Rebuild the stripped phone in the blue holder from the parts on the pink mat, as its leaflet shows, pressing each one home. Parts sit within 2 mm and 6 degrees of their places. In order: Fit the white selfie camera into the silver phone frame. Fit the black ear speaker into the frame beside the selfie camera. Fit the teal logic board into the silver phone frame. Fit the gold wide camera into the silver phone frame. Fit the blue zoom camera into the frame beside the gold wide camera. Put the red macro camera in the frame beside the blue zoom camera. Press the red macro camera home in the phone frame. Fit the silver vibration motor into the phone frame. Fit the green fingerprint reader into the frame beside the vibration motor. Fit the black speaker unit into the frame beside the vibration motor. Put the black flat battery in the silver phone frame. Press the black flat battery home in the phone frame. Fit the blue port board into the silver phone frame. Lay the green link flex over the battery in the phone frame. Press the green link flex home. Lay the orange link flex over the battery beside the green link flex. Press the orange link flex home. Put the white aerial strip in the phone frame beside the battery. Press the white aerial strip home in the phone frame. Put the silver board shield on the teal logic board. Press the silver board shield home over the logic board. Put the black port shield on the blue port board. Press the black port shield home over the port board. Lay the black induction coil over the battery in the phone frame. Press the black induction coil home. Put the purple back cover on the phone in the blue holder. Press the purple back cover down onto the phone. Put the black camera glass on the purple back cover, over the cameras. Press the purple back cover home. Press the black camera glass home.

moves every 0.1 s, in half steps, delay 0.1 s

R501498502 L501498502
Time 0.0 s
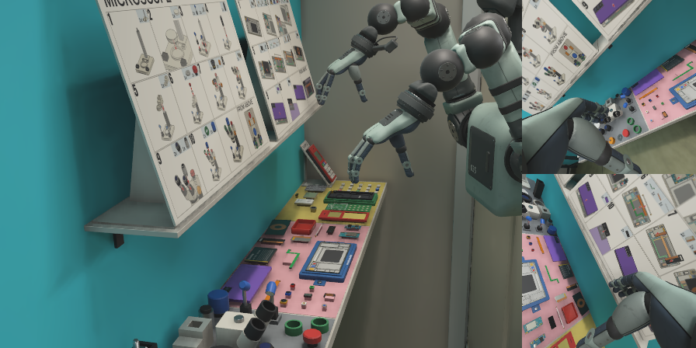C516 R547560604499600500400499494081t513490603i518589604m503590605r489590602e613522657 L552578508501600501600499505081t513510603i518411604m503411605r489410602e613525559

B500503498
R504500501 B500511492
L502500499 B501522484
B502534475
R501498490 B503543469
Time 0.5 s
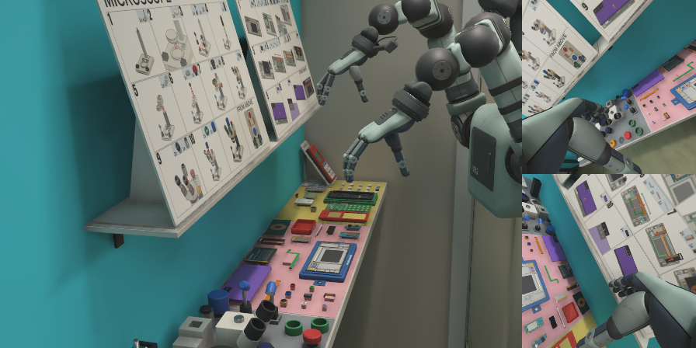C516 R548560603499600499400499498081t513490603i518589604m503590605r489590602e614522654 L549577507501600500600499502081t513510603i518411604m503411605r489410602e612525555

B503551463
B504557459
B504562455
B505563454
B505563453
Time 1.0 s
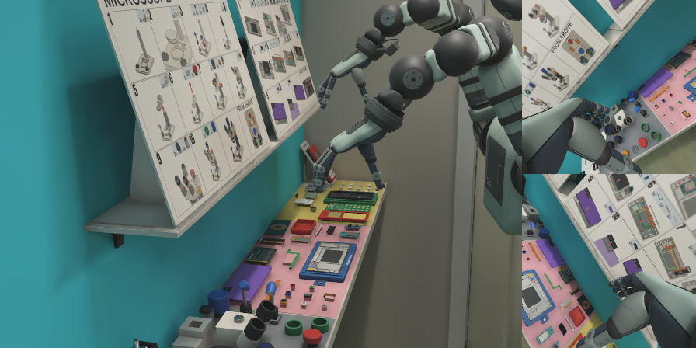C516 R547560590499600500401500512081t513490603i518589604m503590605r489590602e620522632 L534578495501600501599499487081t513510603i518411604m503411605r489410602e604525535

B504560456
B503557459
B503550463
B503541470
B502532476
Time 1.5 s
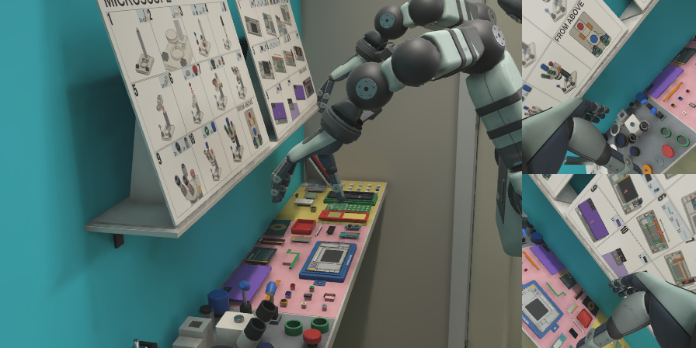C516 R545560576500600500404499527081t513490603i518589604m503590605r489590602e623522608 L517578484501600501596499473081t513510603i518411604m503411605r489410602e593525514

B501521485
B500510492
hold
hold
hold
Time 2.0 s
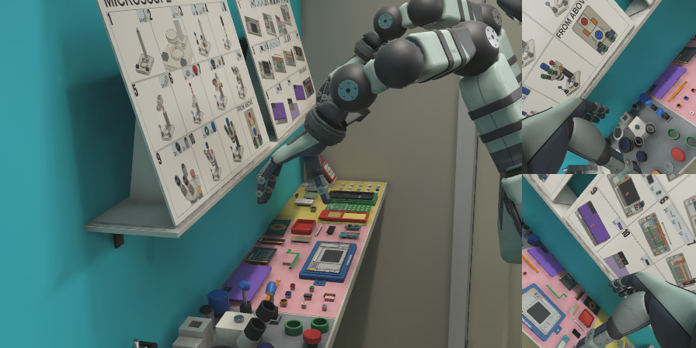C516 R544560574499600500405500531081t513490603i518589604m503590605r489590602e624522600 L513578483501600500595499469081t513510603i518411604m503411605r489410602e588525508

hold
hold
hold
hold
hold
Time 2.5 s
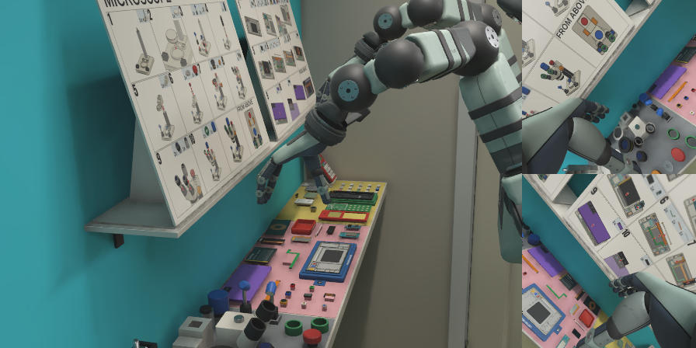C516 R544560574500600500405500531081t513490603i518589604m503590605r489590602e624522600 L513578483501600501595499469081t513510603i518411604m503411605r489410602e588525508

R504496501 L504496501
R502484501e498486499 L502484501e498486499
R502468501e498468501 L502468501e498468499
R504454501e498456499 L502452501e498456499
R504448501e499456496 L504446501e499456498
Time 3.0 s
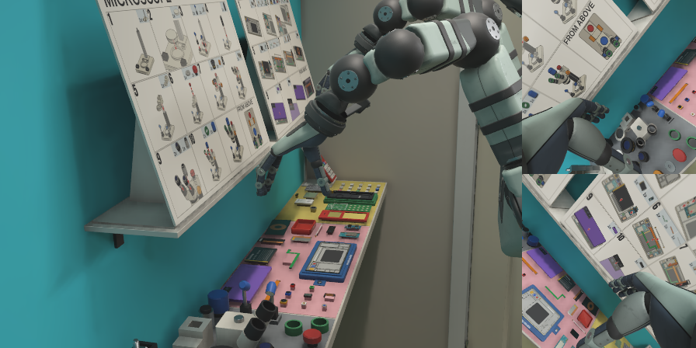C516 R544554574499600500405499531081t513490603i518589604m503590605r489590602e624516599 L513572483501600501595499469081t513510603i518411604m503411605r489410602e588519507

R504448501e498458493 L504448501e499458496
R502454501e497460497 L502454501e499458498
R502468501e496460507 L502468501e495462503
Re496476507 Le495478505
hold
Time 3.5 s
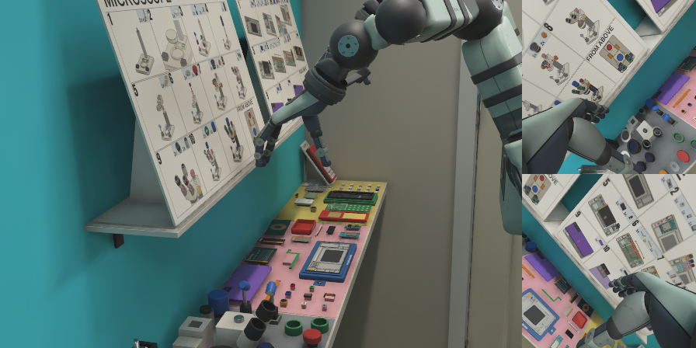C516 R544544574499600500405499531081t513490603i518589604m503590605r489590602e624507599 L513562483501600501595499469081t513510603i518411604m503411605r489410602e588510507

hold
hold
hold
hold
Li499500500m500507500r500502500
Li497500500m500525495r500521501
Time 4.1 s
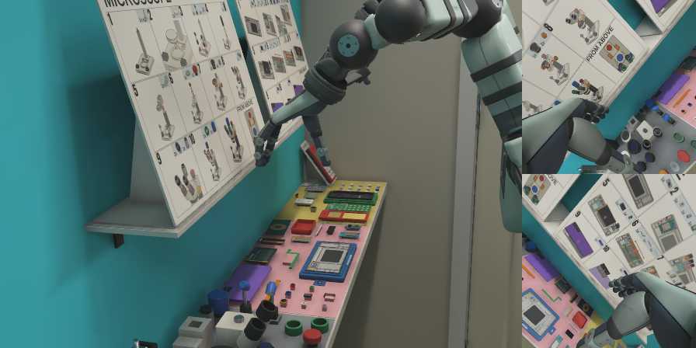C516 R544544574500600500405500531081t513490603i518589604m503590605r489590602e624506599 L513562483501600501595499469081t513510603i518411604m503411605r489410602e588509508

Li496500500m501545478r501546487
Li496500500m502543461r502550465
Lm501526464r502533455
Lm500508482
Lm501502492
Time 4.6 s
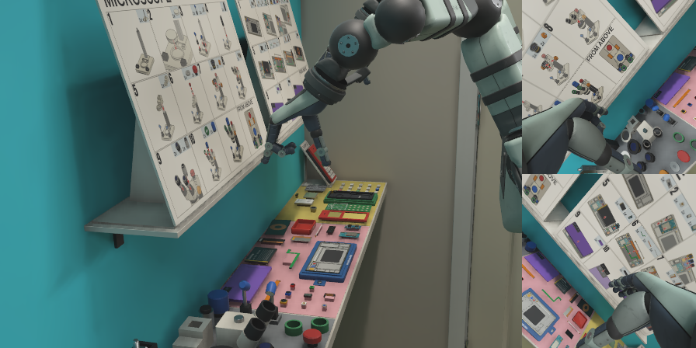C516 R544544574500600500405500531081t513490603i518589604m503590605r489590602e624506599 L513562483501600501595499469061t513510603i513412604m505462567r491466564e588509508

Lr500500495
hold
Ri499500500m500493500r500498500 Lm500500499
Ri497500500m500474495r500479500
Ri496500500m501455478r501454487
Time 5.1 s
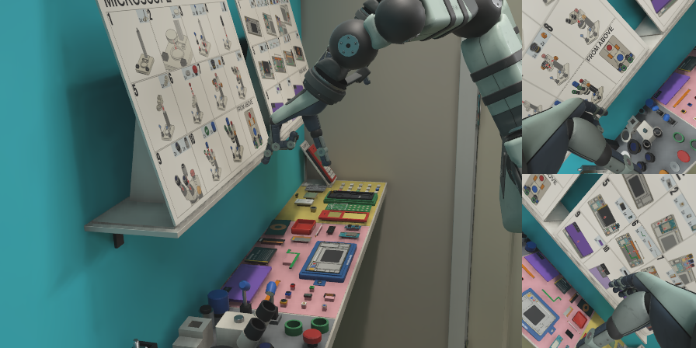C516 R544545574500600500405500531081t513490603i518589604m503588605r489589602e624506599 L513562483501600501595499469060t513511603i513412604m506463562r492466556e588509508

Ri496500500m502457461r502450465
Rm501474464r502467455
Rr501490469
Rm501498492r501498486
Rr500500495
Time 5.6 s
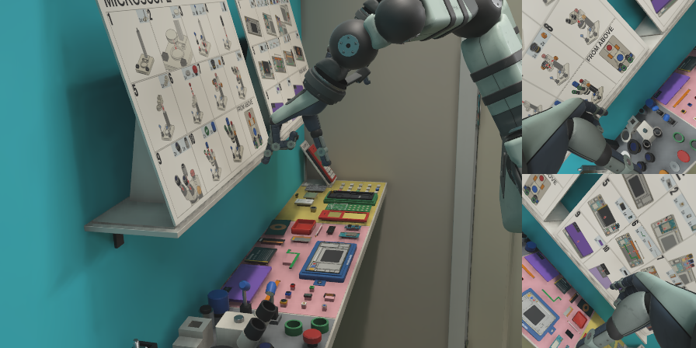C516 R544544574500600500405500531060t513489603i513588604m505537565r491534560e624506599 L513562483501600501595499469060t513511603i513412604m505463562r492466555e588509508

Rm500500499
Le506494493
Le515490485
R504500501t500502501i500498501 L504498501t500498501i500502501e517490484
R505512505t500505501i500495501 L504510507t500495501i500505501e508498500
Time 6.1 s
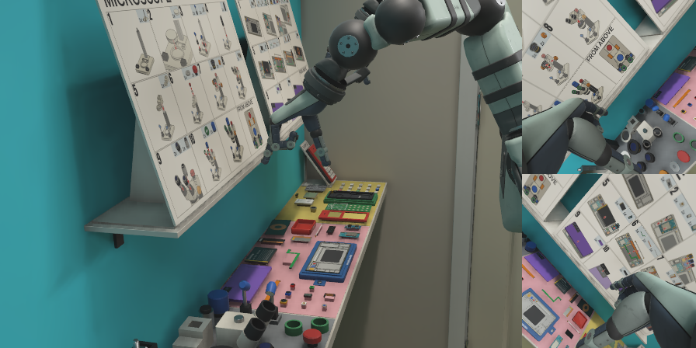C516 R544545574500600500405500531060t513489603i513588604m505536563r491534555e624506600 L513563483501600501595499469060t513511603i513412604m505463562r492466555e590508506

R505528512t500508501i500492498e508500517 L506524516499498502500t500492501i500508498
R507550521t500510497i500490493 L506544529t500490497i500510493
R511566526t500510494i500490489 L508560538501498502500t500490494i500510489
R512582530t500507494i500491489 L508576544501496504500t500493494i500509489e497516541
R511594534i500491493 L509588548i500509493e504510530
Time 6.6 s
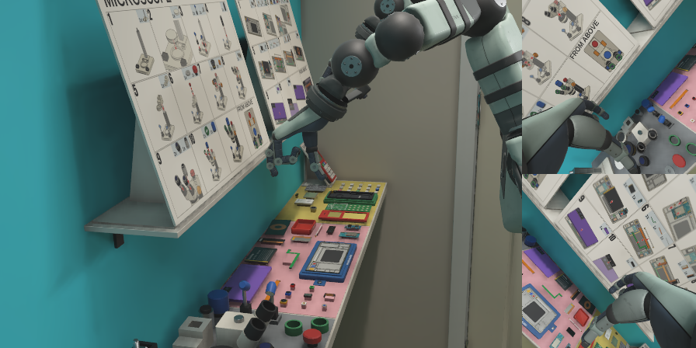C516 R545554578500600500405500531041t512501602i513574599m505536563r491534555e625507606 L514571488500600501595500470042t512499602i513426599m505463562r492466555e591509511

R511600534 L511592549501496502500i501509496e506504514
R513602533t499495491i500497499 L511596549501496504500t499505491i501509499e501502502
R514600531t499499488i500497499 L512596547501496504500t499501488i501510500e490502497
R512602532t500505491 L510596546501496504500t500495491i501505500e477504492
R512602532498502499500t500509494i500498500 L508596544t501491494i501505500e465508486
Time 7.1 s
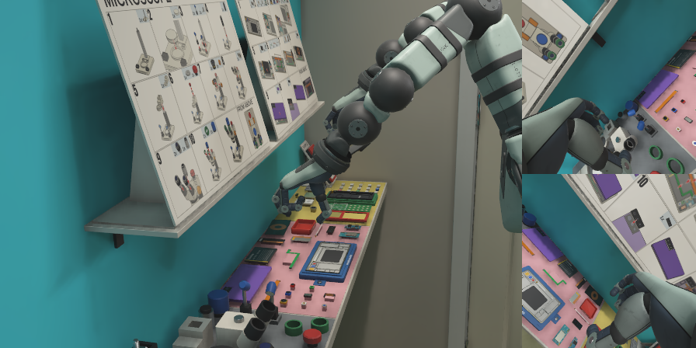C516 R547581587499600500405499531033t513505597i513565592m505536563r491534555e620514620 L516597501497600502596503473030t513495597i514440592m505463562r492466555e591511515

R512602532t500505499i500498499 L508598544501496502500t501490497i500504500e452516484
R510600530t500508500i501490497m500500498r500500498 L509596542t501490499i500503500e443526494
R511600528t500499499i500499500m500501500r500499500 L508594538501498504500t501490499e437536501
R511602528t501501498i500502501m500500501 L508586531499498504500e441544510
R509598526t501501499m500500501r500500501 L506572523499498502500t500497498i501507497m500500499r500500499e448542508
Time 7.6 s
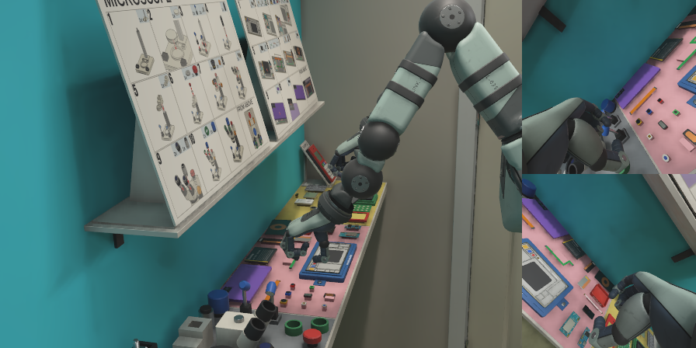C516 R550611596500600499405500532021t513514591i514559590m505537562r491534555e610527630 L518625513494600502597506476012t514479591i515446592m505463562r492466555e576518513

R509588519 L505552512t500503500i500501500m499500500r500501500e457532496
R509574513 L503534505t500500501i500499500m500500501e469524493
R507552506 L502516501t500498500i500499500m500500501
R503536503 Lt501489497i502509496m500500498r500499498
R501518502 Lt500499500i500499501m500500499r500499500
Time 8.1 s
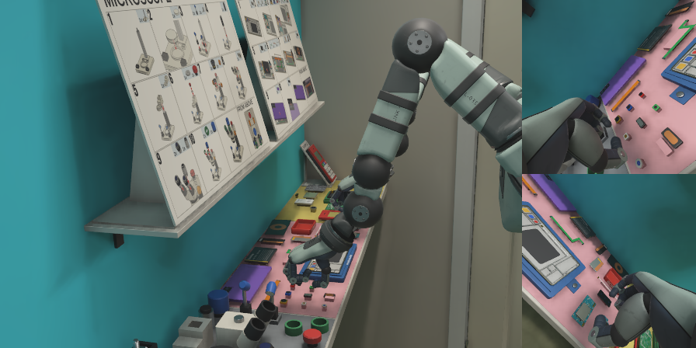C516 R551631600500600499405500532021t514516591i514562591m505537563r491534555e602538633 L518635516494600502597506477009t514477590i515448591m505463563r492467555e569523513

Lt500499500i499499501
R502498499 Lt500503501i499494502m500500501r500500501
Lt500501501
hold
hold
